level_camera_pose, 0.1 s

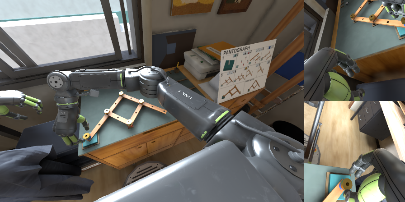R -284 417 159, 0 100 0, -8 0 -100, 34, tips 15 23 124, 23 71 125, 6 71 125, -10 40 66, -22 39 59. L -504 365 224, 0 100 0, -75 0 -66, 33, tips 15 -23 124, 23 -71 126, 6 -70 125, -10 -40 66, -21 -39 59. Base. Head -21 51. Camera 499, 0 78 63, 100 0 0
R429604290500600500492500400034t500500500i500500500m500500500r500500500l500500500 L374591306500600500425500434033t500500500i500500500m500500500r500500500l500500500 B500500500 E500500

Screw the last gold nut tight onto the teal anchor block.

R429605290500600500492500400034i500499499r500500499 L374591306500600500425500434032m500499500l501500499 E501500
